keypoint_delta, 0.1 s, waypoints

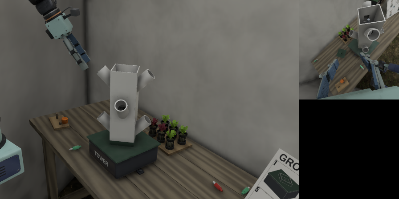R -230 294 1001, 53 85 8, 12 2 -99, 82. Base. Camera 653, 3 40 92, 100 -7 0

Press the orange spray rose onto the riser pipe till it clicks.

R483516507481504491499503548 B500500500
